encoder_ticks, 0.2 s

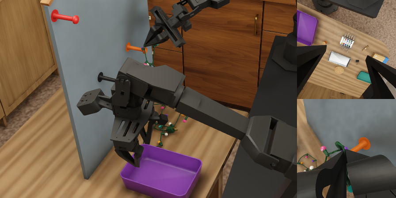R joints 42 15 87 -25 30 167, 520 -114 324, 70 34 -63, 71 -44 55, 0. L joints -1 -18 85 2 113 2, 301 469 455, -1 -3 -100, -5 100 -3, 66. Camera -32 1136 1177, 32 -72 -62, -93 -35 -8
2526,2215,3043,1767,2391,3948,0,2034,1847,3018,2069,3333,2074,66

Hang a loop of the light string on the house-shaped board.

2501,2234,3020,1801,2390,3901,0,2034,1847,3018,2069,3333,2074,66
